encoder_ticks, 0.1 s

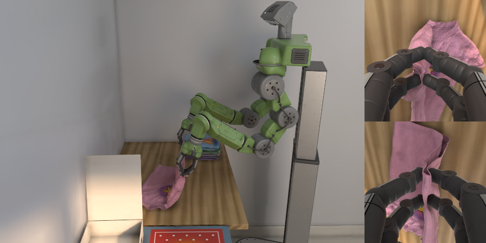R joints -33 -5 47 77 131 123 -29, 509 53 182, 33 10 -94, -90 -27 -35, 0, tips 20 -6 148, 18 9 148, -18 8 148, -18 -7 148. L joints 28 -32 54 101 50 -129 -143, 418 357 185, 34 10 -94, 89 27 35, 0, tips 19 3 147, 18 -6 148, -18 -11 145, -18 4 146. Torso joints 782. Base. Camera 13 1681 910, 28 -90 -33, -96 -29 -1
1672,1994,2586,2918,3544,3451,1723,0,20,-6,148,18,9,148,-18,8,148,-18,-7,148,2364,1686,2667,3192,2616,584,420,0,19,3,147,18,-6,148,-18,-11,145,-18,4,146,782,0,0,2048

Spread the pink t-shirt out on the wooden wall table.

1669,1966,2586,2924,3547,3471,1715,0,18,23,128,18,-34,118,-18,-34,119,-18,35,118,2369,1659,2652,3200,2611,585,411,0,19,-24,129,18,35,118,-18,24,124,-18,-30,121,782,0,0,2048
